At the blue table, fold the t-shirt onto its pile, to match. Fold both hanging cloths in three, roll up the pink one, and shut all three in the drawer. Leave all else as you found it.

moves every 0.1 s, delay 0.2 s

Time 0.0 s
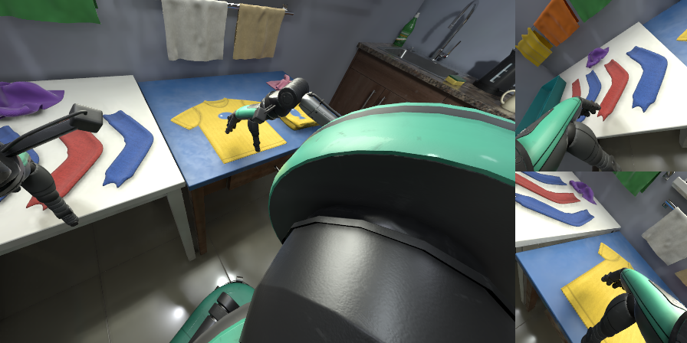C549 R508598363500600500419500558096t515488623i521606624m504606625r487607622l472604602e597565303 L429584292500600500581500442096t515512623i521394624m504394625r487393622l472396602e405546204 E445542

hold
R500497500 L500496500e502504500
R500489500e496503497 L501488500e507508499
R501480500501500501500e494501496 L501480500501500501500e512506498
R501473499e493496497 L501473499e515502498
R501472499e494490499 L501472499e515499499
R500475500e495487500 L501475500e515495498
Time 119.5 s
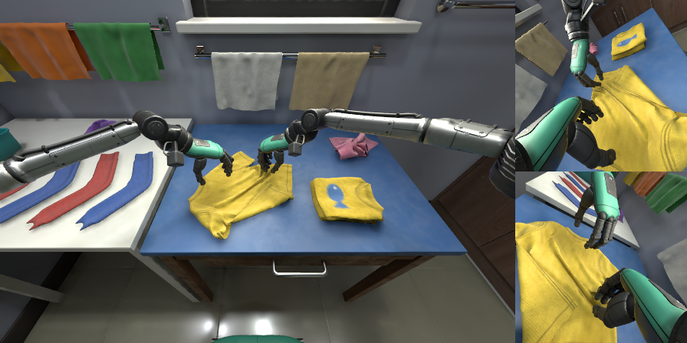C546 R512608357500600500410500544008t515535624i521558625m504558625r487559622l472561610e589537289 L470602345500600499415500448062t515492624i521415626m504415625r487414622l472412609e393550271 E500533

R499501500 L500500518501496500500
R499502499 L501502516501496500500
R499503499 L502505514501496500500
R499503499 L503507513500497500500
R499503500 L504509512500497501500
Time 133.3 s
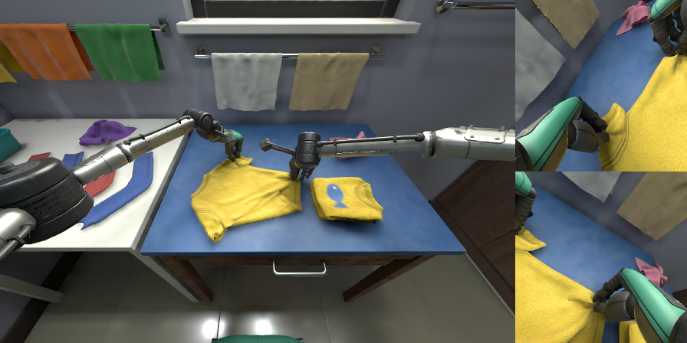C546 R533615357497600501531500595000t514540625i522551626m507552626r487547622l472548609e591533288 L481615380500600500437500422000t514463625i521449626m504450626r487453621l472451609e424556290 E500533

R496478497500495499500e503489497 L496482496500494500500i497524488
R495479496500495499500 L496484495500495500500
R495480496500495499500 L496485495500495500500
R494479497500495499500 L496485495500496500500m500513493
R494479496500495500500 L496485494500496500500
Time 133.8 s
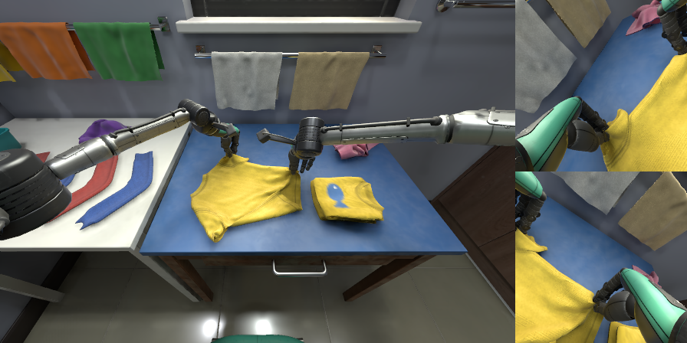C546 R531606355499600500523500597000t514540625i522551626m507552626r487547622l472548609e592528286 L478608378500600500445500416000t515462625i522449626m505450626r487453621l472451609e418552289 E500533

R494478495501495500500 L496485493501496499500
R495478493501495500500e504488495 L496485491501496499500
R494478493501495500500 L496486490501497499500
R493477493502495500500 L496485490501497499500
R493478492502495500500 L496486489502497499500
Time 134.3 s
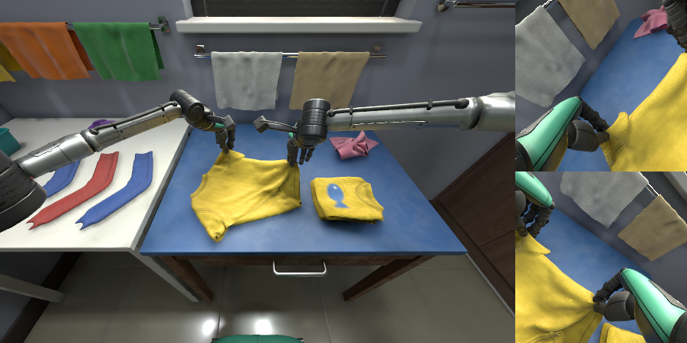C546 R528594352500600501514499599000t514540625i522551626m507552626r487547622l472548609e594523284 L476600375500600501452502412000t515462625i522449626m507450626r487453621l472451609e412549287 E500533

R492477492502495500500 L496485488502497499500
R492477491502495500500 L496486487502498499500
R491476490503495499500 L496486487502498499500
R492476490503495499500e503488495 L496486486503498499500
R493481491503496500500e502488494 L497489488502499499500
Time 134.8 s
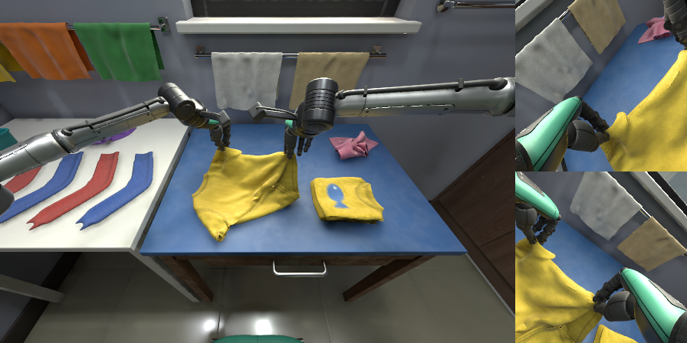C546 R524584349500600505506495600000t514540625i522551626m507552626r487547622l472548609e597518281 L474594369502600505456505410000t515462625i522449626m507450626r487453621l472451609e405547283 E500533

Re501494497
R499499498 Le498498500
hold
hold
L500499499
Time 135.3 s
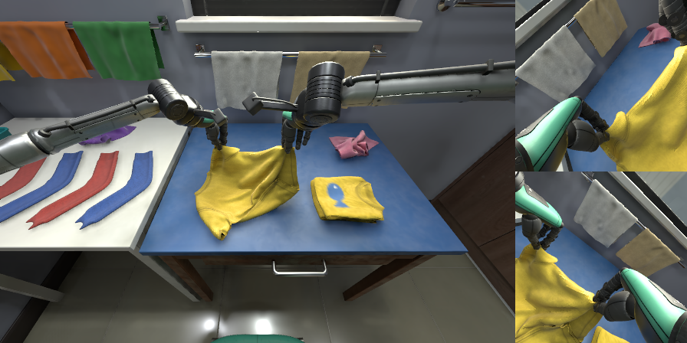C546 R521576345500600509501491600000t514540625i522551626m507552626r487547622l472548609e597514279 L473589365503600508457508410000t515462625i522449626m507450626r487453621l472451609e401545280 E500533

hold
hold
hold
hold
hold
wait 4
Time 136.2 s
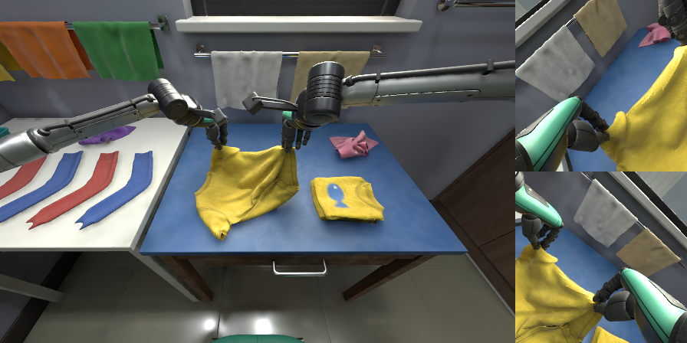C546 R522577346500600509501491600000t514540625i522551626m507552626r487547622l472548609e597514280 L473589365503600507457508410000t515462625i522449626m507450626r487453621l472451609e401544280 E500533

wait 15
R500495497500499500500 L499495496501499500500
R500491493501498500500 L498491492
R500487490 L496487488501499499500
R499486488501498500500 L496485486501499499500
R499485488501498500500 L495483485501499499500
R500484487501498500500 L495482484501498499500
R500483486502497500500 L494482482
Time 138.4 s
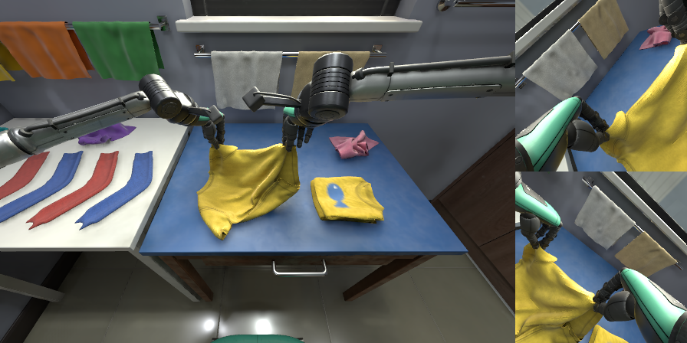C546 R521572342499600510498490599000t514540625i522551626m507552626r487547622l472548609e599513278 L472584361504599509459510409000t515462625i522449626m507450626r487453621l472451609e397543277 E500533

R500481485502497500500 L495480481501498500500
R500481484501497500500 L495480481501499500500
R500481484501497500500e506491490 L495479481502499499500
R499481484502497500500 L494480482501498499500
R499482484502497500500 L494479482501498499500
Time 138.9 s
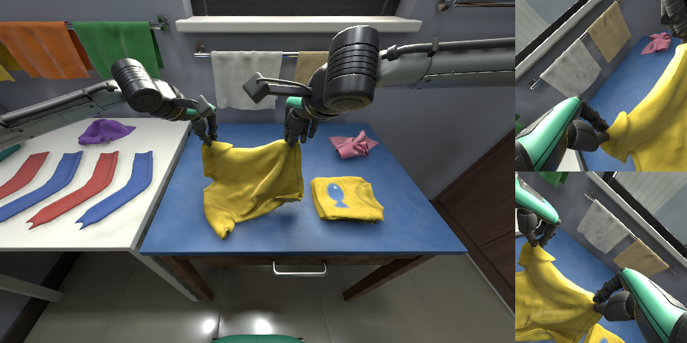C546 R521564335499599513494487599000t514540625i522551626m507552626r487547622l472548609e603511273 L469575352504599512461513409000t515462625i522449626m507449626r487453621l472451609e392540271 E500533

R500483485501498500500 L494482482501498500500
R500483487501498500500 L495481483
R500484488501498500500 L495483485501499500500
R500486488501498500500 L496484486501499499500
R499487489501498500500 L496486487
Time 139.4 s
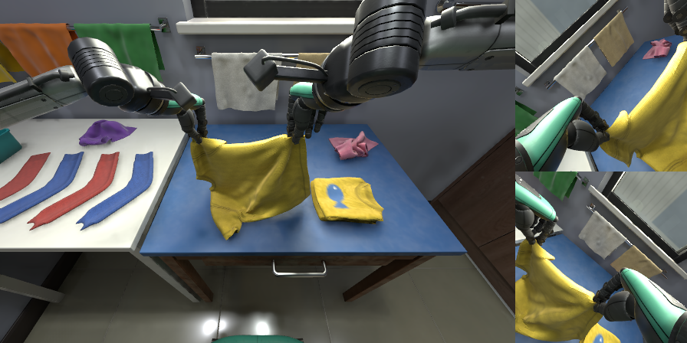C546 R521556329498599515490485598000t514540625i522551626m507552626r487547622l472548609e606508269 L467567344505599515464515408000t515462625i522449626m507449626r487453621l472451609e387538266 E500533

R499489491501498500500 L497489489500499500500
R500494495 L498494494500499500500
hold
hold
hold
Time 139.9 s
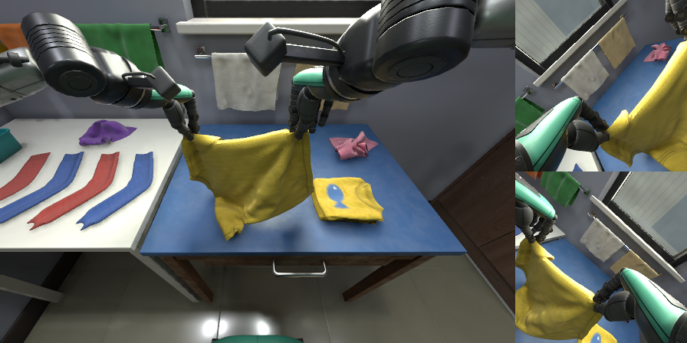C546 R521550324497598517487482598000t514540625i522551626m507552626r487547622l472548609e608507266 L465560338506599516466517408000t515462625i522449626m507449626r487453621l472451609e384536262 E500533

R500499500
hold
hold
R500499500 L500499500
R499498500
hold
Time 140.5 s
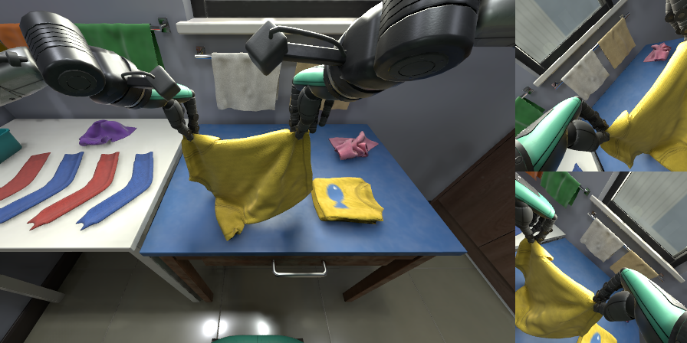C546 R521550324497598517487483598000t514540625i522551626m507552626r487547622l472548609e608507266 L465560338506599516466517407000t515462625i522449626m507449626r487453621l472451609e384536262 E500533

R500499499
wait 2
R500500500
hold
R500501499 L499500499
R502505496500501500500 L498500498500499500500
R503509493500502500500e502500497 L497500496500498500500
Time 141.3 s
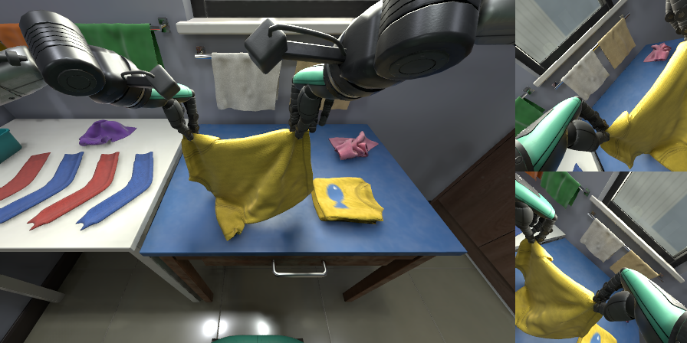C546 R521549323497598517487483598000t514540625i522551626m507552626r487547622l472548609e608507266 L465560338506599516466517407000t515462625i522449626m507449626r487453621l472451609e384536262 E500533

R504511493500502500500e502500497 L497501497500498500500e497498496
R503511495500502500500 L497502498500498500500
R503512498500503500500 L498501499
R503514500500503500500 L499504499500499500500
R502513504500503500500 L500504503
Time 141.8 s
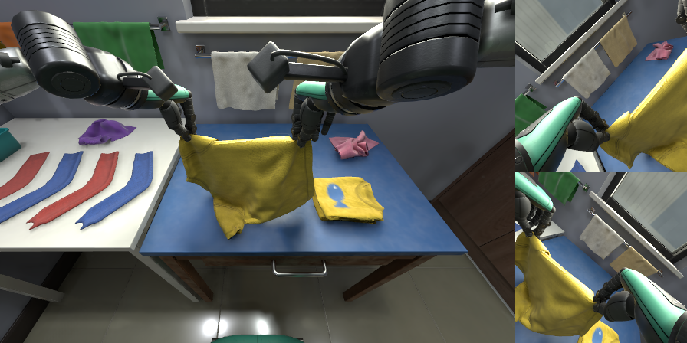C546 R522553321498598517490482598000t514540625i522551626m507552626r487547622l472548609e609507265 L464560337505599516468517407000t515462625i522449626m507449626r487453621l472451609e383535260 E500533

R502513508499503500500 L501506507
R502514513499503500500 L501508512499500501500
R502514518499503500500 L501511517
R502515521498503500500 L501512520499500500500
R502515523498503500500e491503510 L502513521499500500500
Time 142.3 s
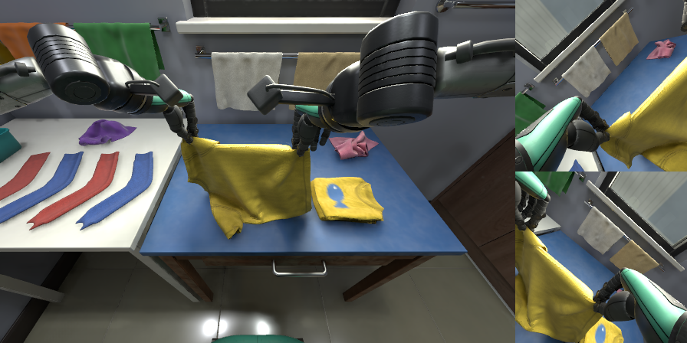C546 R523560323499599516494483598000t514540625i522551626m507552626r487547622l472548609e608509268 L464562338505599516469517406000t515462625i522449626m507449626r487453621l472451609e384536262 E500533

R501515523499503500500e491503510 L502513521499500501500
R501514522500503500500e491504510 L501514521499500501500
R501515521499502500500e491504510 L501513519499500500500
R502516521499502500500e492507510 L501513518
R502516520500502500500e492508510 L501514518500500500500
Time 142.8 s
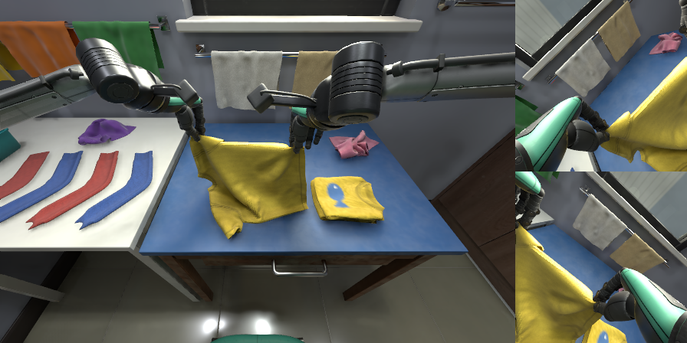C546 R524567334500599514500486599000t514540625i522551626m507552626r487547622l472548609e604511273 L464568348504599513469514406000t515462625i522449626m507449626r487453621l472451609e388538268 E500533

R501518520500503500500e491509511 L502517519
R501516522500502500500e491507510 L501515520500501500500
R501519522499502500500e492507510 L501518519499501500500
R501518521499502500500 L501517519
R501517521500502500500 L501517519500501501500
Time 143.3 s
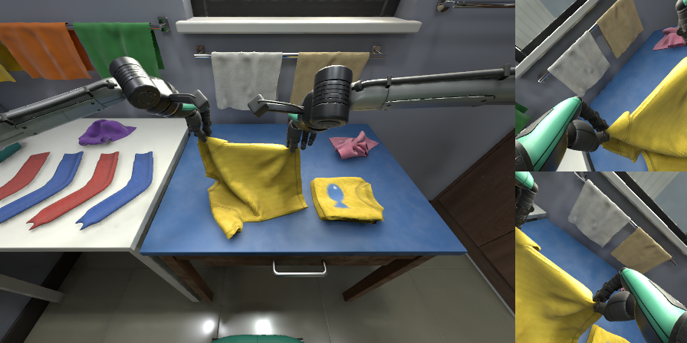C546 R525577346500599512504488599000t514540625i522551626m507552626r487547622l472548609e599515278 L465577359504599512468512406000t515462625i522449626m507449626r487453621l472451609e393541273 E500533

R501517520500502500500 L501516518
R501516519500502500500 L501516517500501500500
R501516518500502500500 L500516517500501500500
R501516518500502500500 L500515516
R501515517500502501500 L501514515499501500500
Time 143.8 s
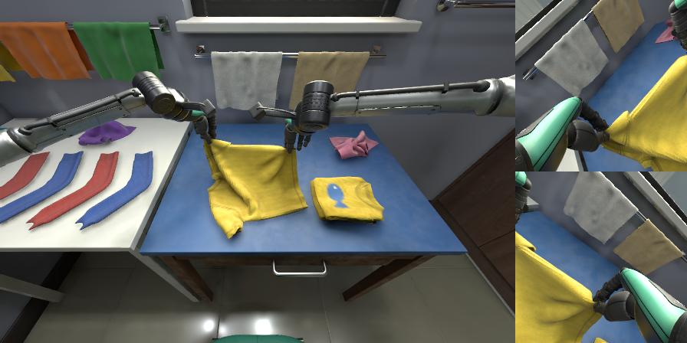C546 R525585355501599511507489599000t514540625i522551626m507552626r487547622l472548609e594519283 L465585368503599510467511406000t515462625i522449626m507449626r487453621l472451609e399544278 E500533

R501515516499502501500e489506507 L501514514e511502508
R500514515 L501514514
R500514515500502500500 L500513514500500501500
R501514514500502500500 L500514513
R501514514500502500500 L501513513500501500500
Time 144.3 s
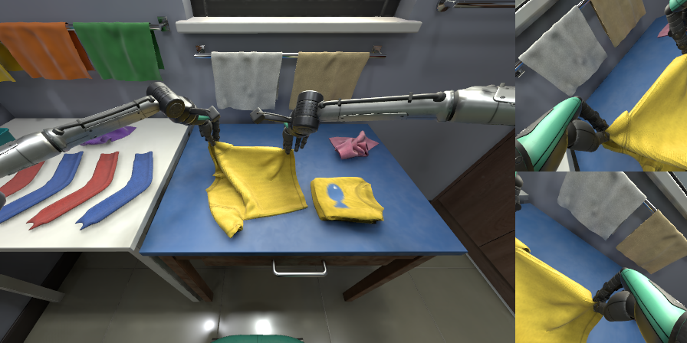C546 R526594365501600509511491599000t514540625i522551626m507552626r487547622l472548609e589524287 L466594377504600509465509407000t515462625i522449626m507449626r487453621l472451609e404547282 E500533

R501513514500502500500 L501514513500501500500
R500513514499502500500 L501513512500501500500
R500513513499502500500 L501513511
R500513512500502500500 L500512511
R500512512500502500500 L500512511500501501500
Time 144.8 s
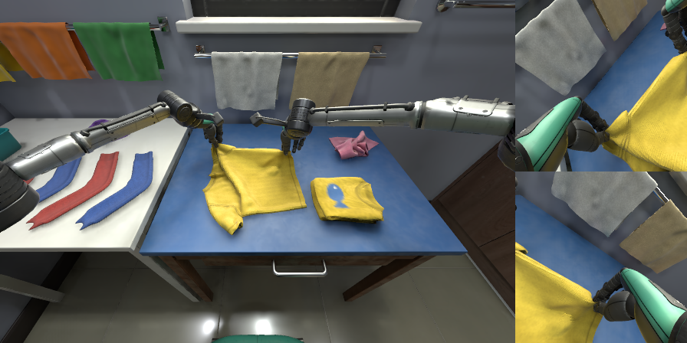C546 R526601373501600508514492599000t514540625i522551626m507552626r487547622l472548609e584529290 L466601383503600507464508407000t515462625i522449626m507449626r487453621l472451609e411550286 E500533

R500512511 L500512511499501501500
R501512511500502500500 L500512510
R501511509 L500511508
L500506505
R500501501
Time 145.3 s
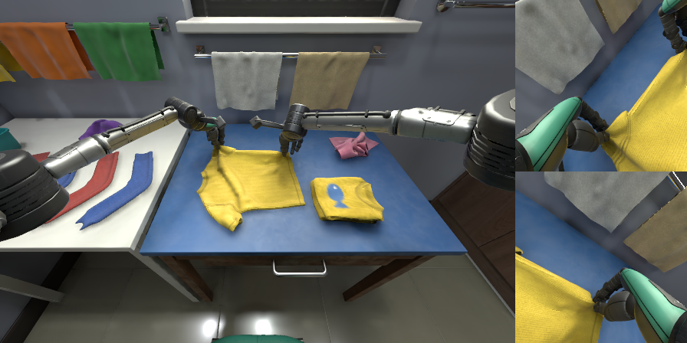C546 R526608379501600507517493598000t514540625i522551626m507552626r487547622l472548609e578534293 L466608389502600506463507408000t515462625i522449626m507449626r487453621l472451609e418552289 E500533

hold
hold
hold
hold
hold
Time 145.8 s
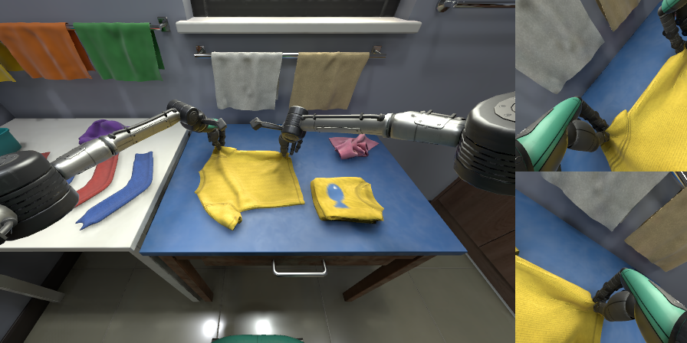C546 R526609380501600507517493598000t514540625i522551626m507552626r487547622l472548609e577535293 L466609390502600506463507407000t515462625i522449626m507449626r487453621l472451609e420553289 E500533

R500500500
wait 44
R500498499501499500500e502496499 L501494495501499500500
R500497498503497500500e504494499 L501489490502498499500
R500496497505496499500 L501487486502497499500
R500497497505496499500 L501488486502496499500
R500497497505496500500 L502490487502496499500e485494493
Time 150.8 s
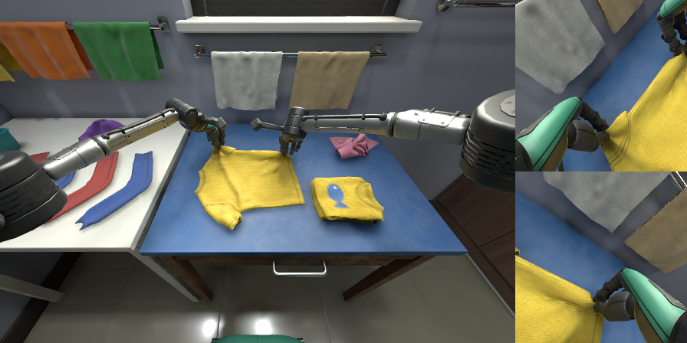C546 R526609380501600510515490598000t514540625i522551626m507552626r487547622l472548609e578534293 L466607388503600508464509407000t515462625i522449626m507449626r487453621l472451609e417552288 E500533

R501498498505496500500 L502491488502496499500e485494493
R501498497505496500500 L501493487503497499500e486496493
R501499497505496499500 L501495486503497499500
R500498497505496500500 L501495487503497499500
R500500496505496500500 L502498487503497499500
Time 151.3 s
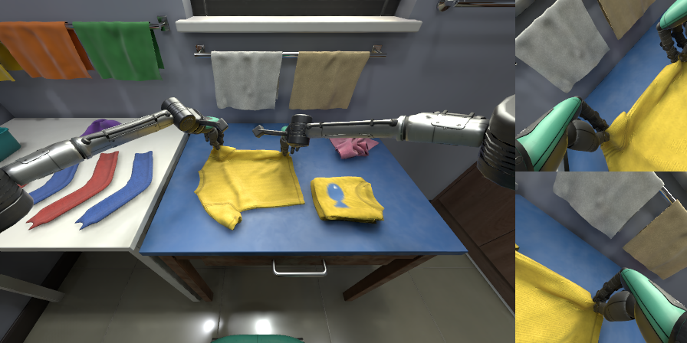C546 R527608379501598518508481598000t514540625i522551626m507552626r487547622l472548609e582533291 L467602381504599513471514405000t515462625i522449626m507449626r487453621l472451609e409550284 E500533

R501500497505497500500 L502499487503497499500
R501500497506497500500 L502500486503497499500
R501500497506497500500 L501501487504497499500
R500501496506497500500 L502502487504497499500
R500501496505497500500 L502503486504497499500
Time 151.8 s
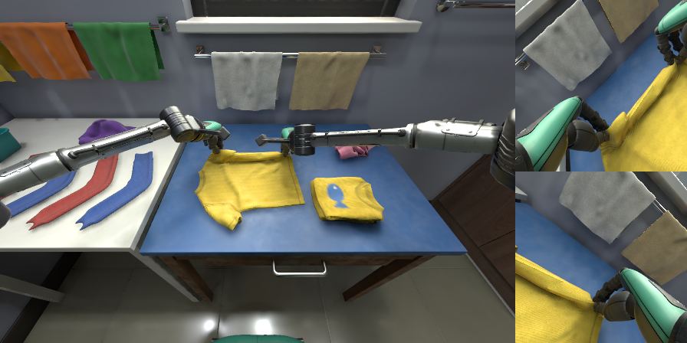C546 R527608378500596528502472596000t514540625i522551626m507552626r487547622l472548609e585534290 L468601375504598519476520405000t515462625i522449626m507449626r487453621l472451609e403551280 E500533

R501501496505497500500 L502503486505497499500
R502502496506497500500 L501505486505497499500
R501503495506497501500 L502506486505497499500
R501503496506497501500 L502507486505497499500
R501502496506497500500e505504497 L502508487505497499500e494506492
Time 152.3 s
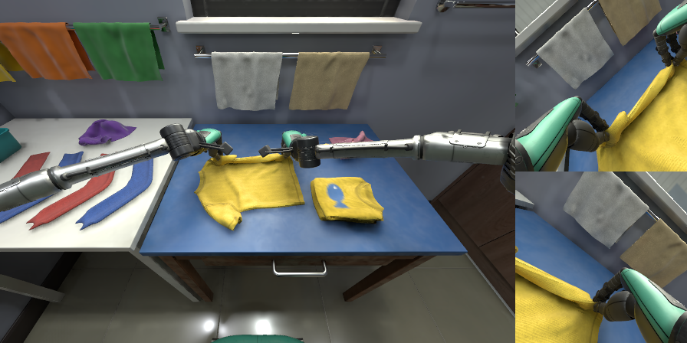C546 R527608376499593537497463593000t514540625i522551626m507552626r487547622l472548609e589536288 L469603369505596528482528406000t515462625i522449626m507449626r487453621l472451609e399554276 E500533

R501503495506498500500e505505497 L502510487506498499500
R501503495506498501500e505506497 L501510487505498499500
L501507491503498499500
R500501499502499500500 L501502496
hold
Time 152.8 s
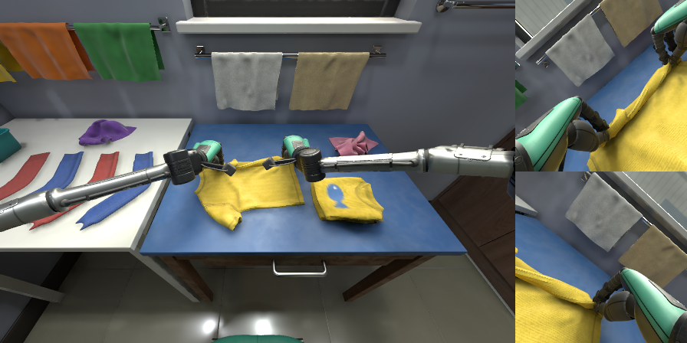C546 R527610374496589546493454588000t514540625i522551626m507552626r487547622l472548609e593539287 L469608362505593536486537408000t515462625i522449626m507449626r487453621l472451609e396558271 E500533

hold
hold
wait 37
R500501498501500500500 L500502499
R500503495 L500504498
R501504493502500500500 L500506496
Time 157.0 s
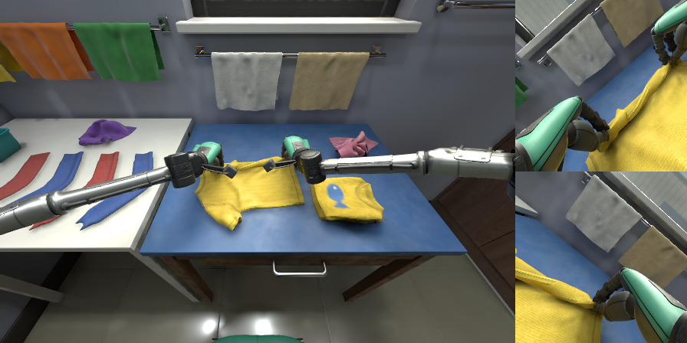C546 R527610374496588547493453588000t514540625i522551626m507552626r487547622l472548609e593540286 L470608362505593537487537408000t515462625i522450626m507449627r487453621l472451609e396559271 E500533

R501504493 L500506496
R501504494502500500500 L500506496
R500504494 L500505497
R500503496501500500500 L500504498
hold
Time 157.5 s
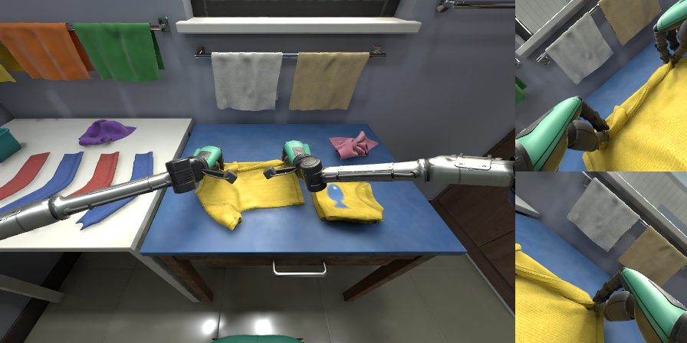C546 R528612371496587549493451587000t514540625i522551626m507552626r487547622l472548609e594542285 L470611360505593537487537408000t515462625i522450626m507449626r487453621l472451609e396560270 E500533

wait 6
R500499499 L500499499
R500499499499500500500t505533484i497484493m498490495r500505500l499504501 Lt504467483i497516492m498509494r500496501l499496501
R500498498t502509495i499503499m497505498r499517501l498513502 L499499498t501492496i499497500m497494499r499485502l498485502
R500498497498500500500t501483499i499519500m497518499r499529502l499525501 L499499498t500515499i500481501m498476501r499476501l499478501
R500498497498500500500t501475500i497523500m498519499r500519500l501525499 L500498498499500500500t500523500i499478500m499481500r500480500l501479499
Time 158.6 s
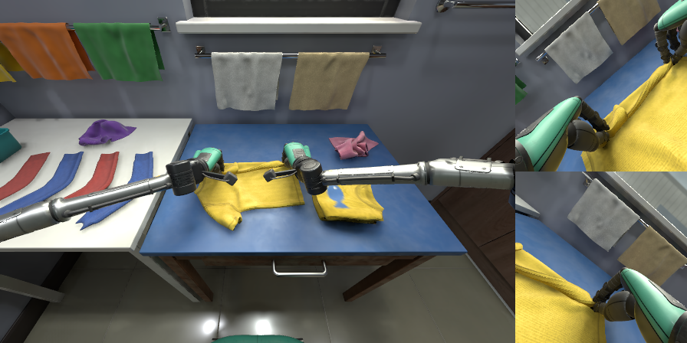C546 R528613371496587549493451587000t514540625i524551626m507552626r487548622l472549610e595542285 L470612360505593537487537408000t515461625i522450626m506449626r487452621l472450609e396561270 E500533

R500498497498500500500t501473500i498520499m499516500r502508498l502515498 L500498498t500525501i499481499m500486499r502489499
R501499496498500500500t500488500m500509500r501505498l502507498 L500498498t500512500i499489498m500493498r501492499l502491499
R501499496498500500500t500497500i499504500m500504500 L500499498499500500500t500503500i499496499
R501499497498500499500 L500499498
R500498497498500499500 L500498498499500501500
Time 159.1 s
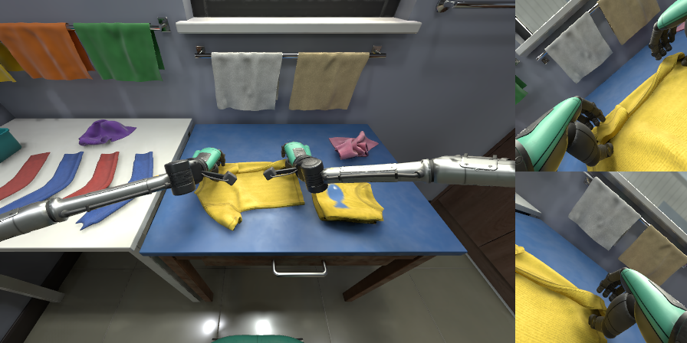C546 R528612369496588547493453588041t515518624i522574625m504574625r488572622l472577610e595541285 L469611359505593536487536408040t515482624i521427626m504427626r487428622l472425610e395561269 E500533

R500498497498500500500 L500499498
R500498497498500500500t500501500 L500498498499500500500
R500498498498500500500 L500499498
R500499498
R500500499499500500500
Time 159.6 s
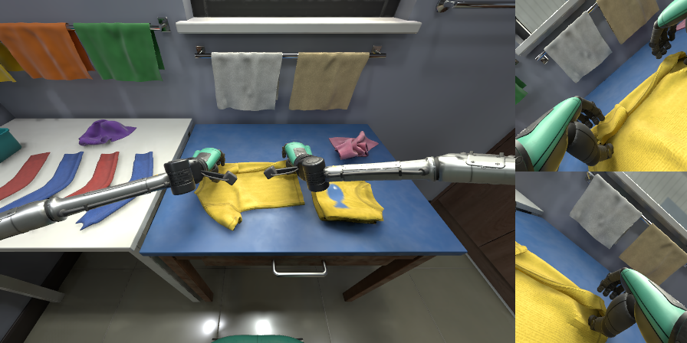C546 R528611367496590543493457590044t515517624i521576625m504576625r488576621l473578609e596540284 L469611358505594534487534407044t515483624i521424625m504424625r487424622l473421610e395560270 E500533

R500500499 L500499499
hold
hold
R500499500
R500496500499500500500 L500497500499500500500
R500491501497500500500e499488501 L500492500497500501500
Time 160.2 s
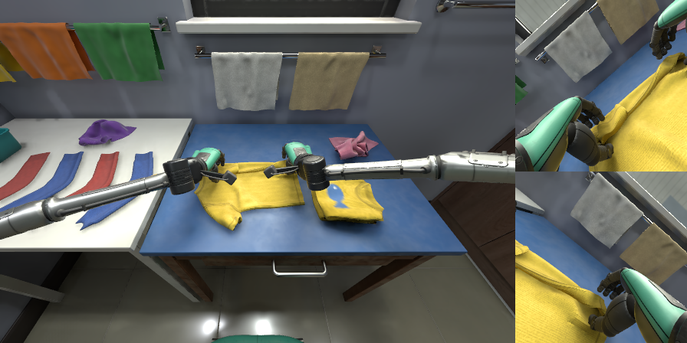C546 R528611367496591542493458590044t515518624i521576625m504576625r488576621l473579609e596539284 L469611358505594534487534407044t515483624i521424625m504424625r487424622l473421610e395560269 E500533

R500486501495500500500 L500487500496500501500
R500485501494500499500 L499486499496501501500
R501486500494500499500 L498487498496500501500
R501486500494500499500 L498488497496500500500
R502487500494500500500 L499489497496500500500
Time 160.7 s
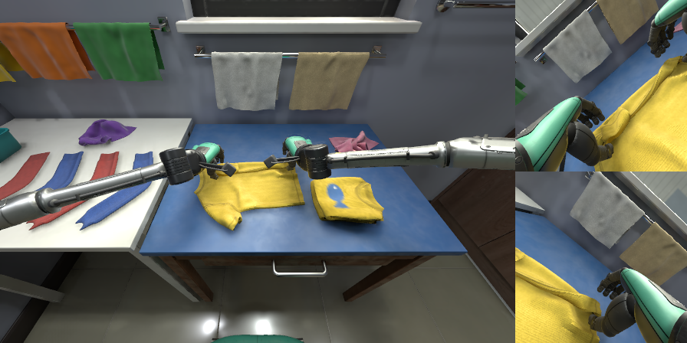C546 R528606367497593536493464593044t515518624i521576625m504576625r488576621l473579609e596534285 L469606357504596529486529405044t515483624i521424625m504424625r487424622l473421610e394557270 E500533

R502488500494499500500 L498489496496500501500
R503489498495499499500 L497489494496500501500e497489501
R504490495495499499500 L497490493496500501500
R505490493495499499500 L496490491496500501500
R506490491495499500500 L496491489495501500500
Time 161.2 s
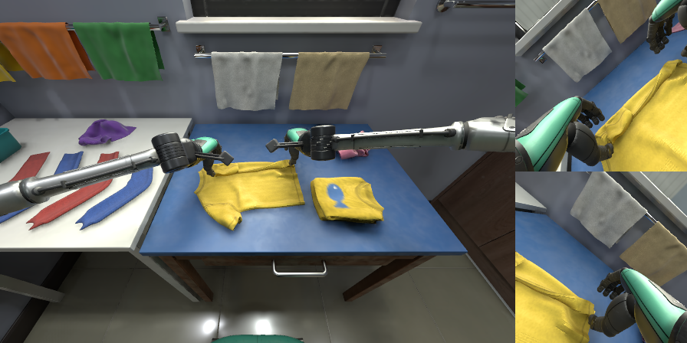C546 R529601366497596527492473596044t515518624i521576625m504576625r488576621l473579609e596528284 L468601355503597523486523404044t515483624i521424625m504424625r487424622l473421610e393553271 E500533

R507490489495498500500e508488492 L494490488496501500500
R509490487495498499500e509488491 L493490487496500501500
R510491485494497499500e509487490 L494490484496500501500
R511492483494497499500e512490488 L493492482495500501500
R511491481495497499500 L493492481495501500500
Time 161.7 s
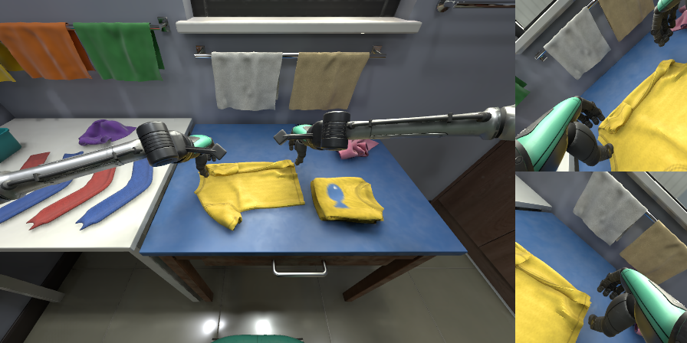C546 R533596361498598518489482598044t515518624i521576625m504576625r488576621l473579609e600523280 L465596349502599515485515402044t515483624i521424625m504424625r487424622l473421610e391550269 E500533

R512492480495497499500 L492493480496501501500
R513492479495497499500 L492492479496501501500
R514493477495496499500 L491493477496501501500
R515493475495496499500e521505479 L490493475495501501500
R516494474495496499500 L490494474495501501500
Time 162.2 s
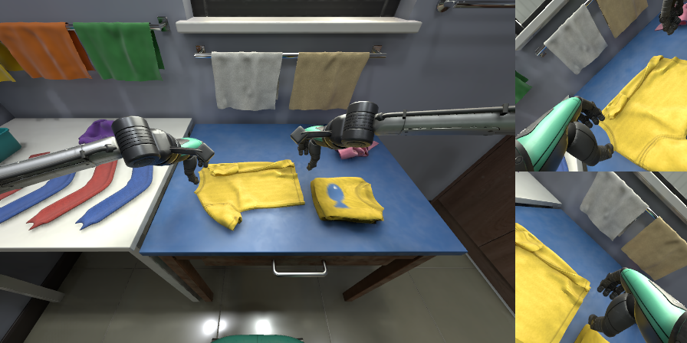C546 R539592350498600509483491598044t515518624i521576625m504576625r488576621l473579609e607519273 L461592338501600508484508402044t515483624i521424625m504424625r487424622l473421610e386547263 E500533

R517495473495496499500 L490494473495501500500
R517496472495496499500 L489495472496501500500
R513496477496496499500 L491496477497500501500
R507498487 L495498488498500501500
hold
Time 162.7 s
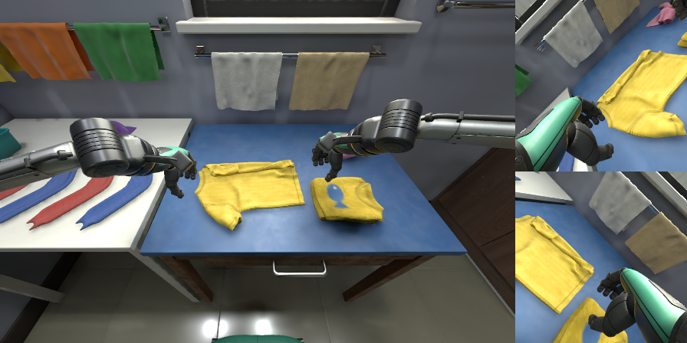C546 R547590336499600501476499597044t515518624i521576625m504576625r488576621l473579609e617522261 L456590325500600501482501402044t515483624i521424625m504424625r487424622l473421610e380543254 E500533

hold
hold
R495502499500497500500t500503500i500497500m500497500r500498500l500496500 L507503498500496500500t500496500i500502500m500502500r500503500l500501500
R491505498500493500500t500505500i500495500m500495500r500495500l500494500 L515506496500492500500t500494499i500501500m500501500l500504500
R488507499500491500500i500495500m500495500 L519509495500490500500t501484497i500507499m500503499
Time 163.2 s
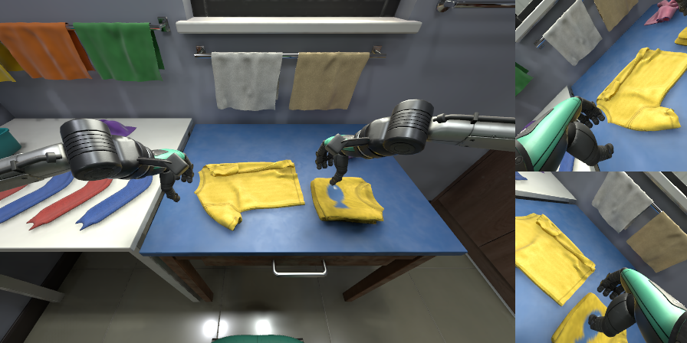C546 R548589334500600500474500597043t515518624i521576625m504576625r487576621l473578609e619522258 L455589323500600500483500402044t515483624i521424625m504424625r487424622l473421610e379543252 E500533

R489507499500491500500t500504500i500498500m500499500r500496500 L518509497500490500500t500499500i500499500m500500501
R489508499500492500500t501514497i499493498m500497499 L517509497500491500500t501492499i500504500m500503500
R490508498500492500500t500502500i500498500m500499500 L516509496500491500500t500507502i500499501m500501501e513505520
R491508499500492501500t500509498i500494499m500496499 L515509496500491500500t500505501m500502500
R491508499500492501500t499494501i500502501m500500501 L514508497500492500500
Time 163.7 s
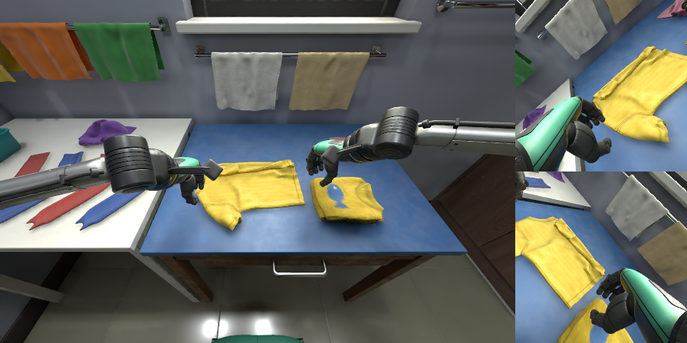C546 R542593334500600499460501592025t516529623i521568624m504570625r488570621l472573609e618523261 L464594321500600500499500400030t515472623i521428625m504427625r487426622l473425610e384547261 E500533

R492508499500492500500e497498505 L513508497500493500500
R492508499501492500500 L512509497501493500500
R493508499501492500500 L510509498501494500500
R494509499500493500500 L509509498500494500500
R495509500500493500500 L509509498500494500500
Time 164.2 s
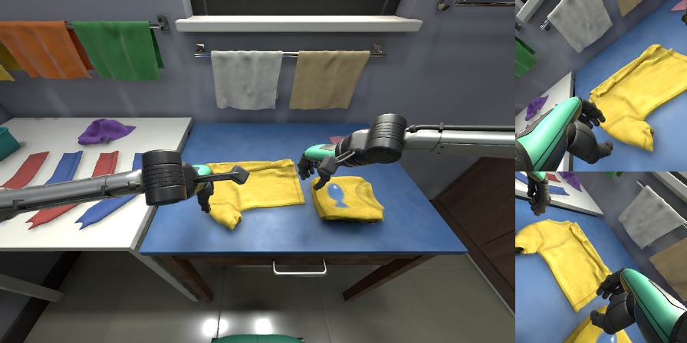C546 R538597333500600500447500585030t515524624i521569625m504570626r488570621l472573609e616523264 L471598319500600500513500401036t515478624i521428625m504428625r487426622l473425610e391550269 E500533

R494509500500493500500 L508509498500495500500
R495509500500493500500 L507509499500496500500
R495509500500493500500 L506509499500495501500
R496509500500493500500e498509504 L507509499500495500500
R496510500500494501500e501511502 L506508499500496500500
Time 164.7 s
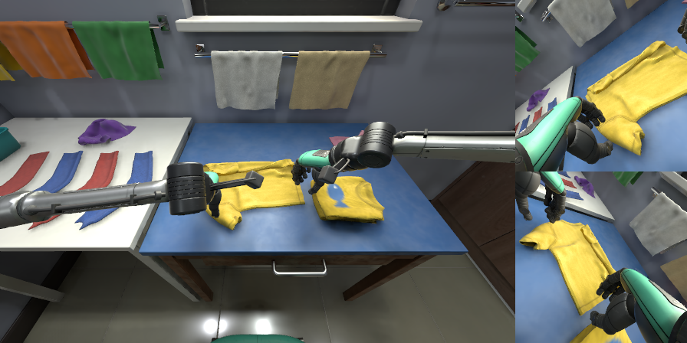C546 R535602333500600500437500578030t515524624i521569625m504570626r488570621l472573609e614524267 L475603319500600500522500402036t515478624i521428625m504428625r487426622l473425610e396554273 E500533

R497510500500494501500 L505508499500497500500
R497512500500494500500 L504510499500497500500
R497509501500494500500 L503508500500497500500
R498510500500495500500 L502508499500497500500e505501502
R499506500500497500500 L501505499
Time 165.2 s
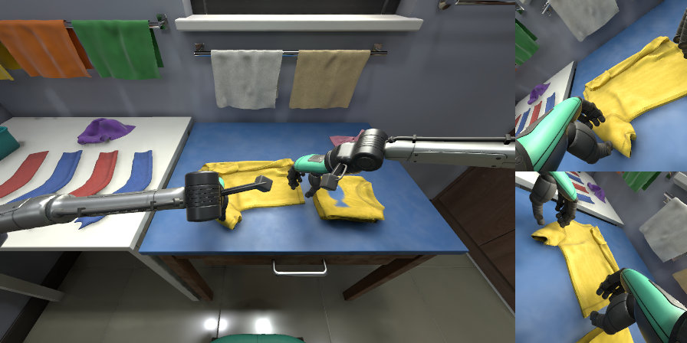C546 R533606333500600500430500571030t515524624i521569625m504570626r488570621l472573609e613527269 L477607318500600500528500404036t515478624i521428625m504428625r487426622l473425610e400557276 E500533

R500502500 L501501500
hold
hold
hold
R499501500 L500501500
R499503500 L500503500
